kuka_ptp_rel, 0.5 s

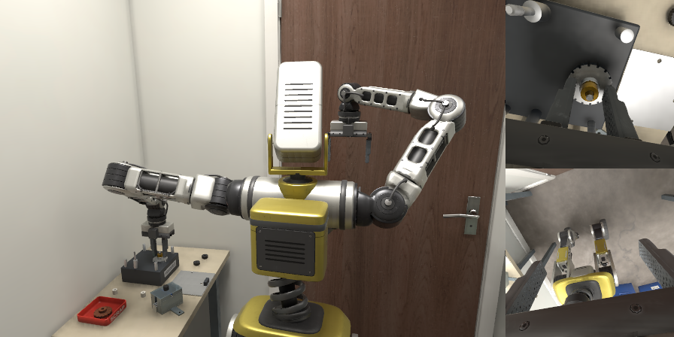R joints 148 32 -106 101 -40 98 -115, 322 -113 465, 0 0 -100, 0 -100 0, 110. L joints 50 109 -82 104 -84 58 -3, 232 558 93, 0 0 -100, 6 -100 0, 32. Torso joints 444. Base. Camera -868 -159 707, 93 29 -23, 29 -96 -2

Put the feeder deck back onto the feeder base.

L: PTP_REL {A1 0.45, A2 2.09, A3 2.68, A4 2.00, A5 0.82, A6 2.94, A7 0.28}
